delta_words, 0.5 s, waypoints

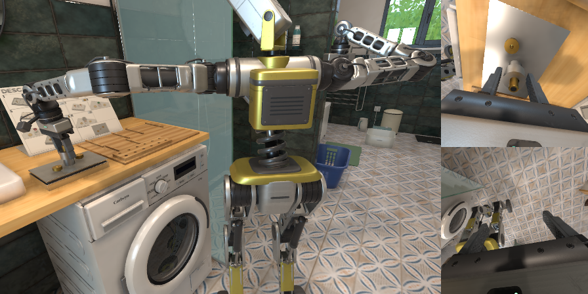R 484 127 1017, 0 100 0, 100 0 6, 110. L -526 298 719, 6 99 11, -87 0 50, 50. Base. Camera 1257, -1 37 93, 100 2 0

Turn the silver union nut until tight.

R right 0 L up 3 tipnear 6 tipleft 4 B500500500
